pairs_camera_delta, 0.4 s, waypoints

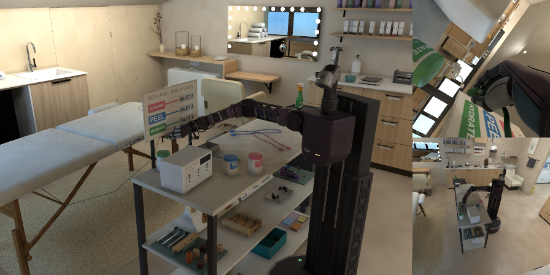R -188 -12 1917, -99 13 2, 3 33 -95, 3, tips 14 30 104, 20 52 105, 5 39 103, -9 36 47, -18 35 43. Base. Camera 1713, 0 -94 -35

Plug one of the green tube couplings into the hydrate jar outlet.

position x=+7 y=-9 z=-4 rotation rx=-0.1 ry=-0.6 rz=+1.0 grip=-3 thumb thumb_x=+1 thumb_y=+13 thumb_z=-4 index index_x=-2 index_y=-10 index_z=-3 middle middle_x=+0 middle_y=-4 middle_z=-2 ring ring_x=+0 ring_y=+0 ring_z=+0 little little_x=+0 little_y=+0 little_z=+0 | base forward=+0 left=+0 turn_left=+0.0
